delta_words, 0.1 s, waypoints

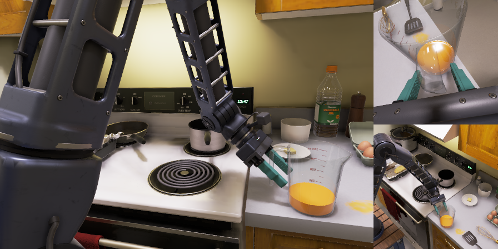R 223 330 588, 66 64 -39, -51 0 -86, 60. Camera 394, -2 30 95, 100 5 0

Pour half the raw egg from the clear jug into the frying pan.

R down 1 tipaway 0
